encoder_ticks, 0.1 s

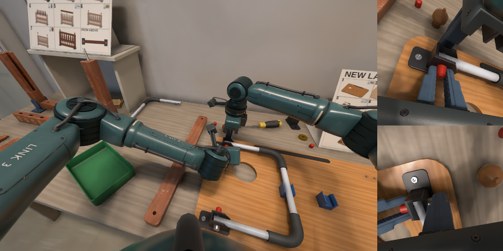R joints 82 32 -84 83 82 -90 -22, 531 -157 43, 2 -1 -100, 95 -30 2, 0. L joints 86 3 -111 101 21 -64 -64, 473 -138 36, 72 -40 -57, -29 -92 27, 14. Torso joints 255. Base. Head 0 40. Camera 114 0 453, 77 0 -64, 0 -100 0
2976,2409,1089,2989,2978,1025,1802,0,3021,2077,787,3200,2292,1314,1320,14,255,0,0,2048,2048,2504

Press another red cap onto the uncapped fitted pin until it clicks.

2973,2409,1089,2999,2988,1019,1807,0,3020,2072,788,3172,2293,1332,1312,0,255,0,0,2048,2048,2504
